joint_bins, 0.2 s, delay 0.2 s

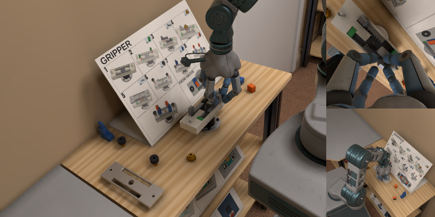R joints 66 -91 10 131 -1 36 108, 401 -17 90, 5 3 -100, 15 -99 -3, 24, tips 0 -22 158, 21 0 157, 0 21 157, -21 0 157. Torso joints 586. Base. Camera -123 581 722, 62 -46 -64, -68 -72 -14

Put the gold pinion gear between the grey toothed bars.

126 127 121 126 128 138 124 38 128 128 128 128 128 128 128 128 128 128 128 128 128 128 128 128
